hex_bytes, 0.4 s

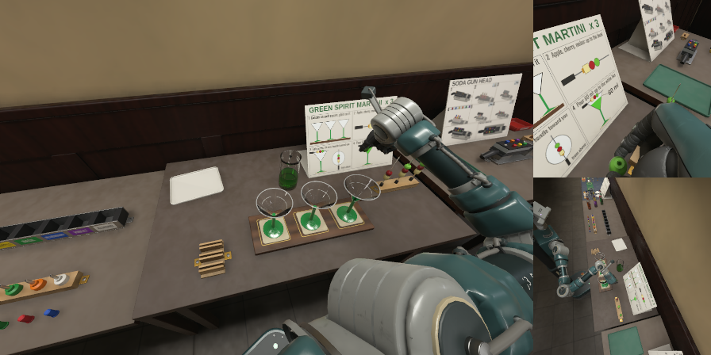R 327 376 502, -19 90 38, 90 0 44, 6, tips 15 32 124, 15 61 125, 7 45 62, -10 42 56, -22 42 50. Base. Head -38 46. Camera 1420, 0 72 70, 100 0 0

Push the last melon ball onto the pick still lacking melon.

5D9C086FF7C57EE87BFFF800800800800800800800800800800800800800800800800800800800800
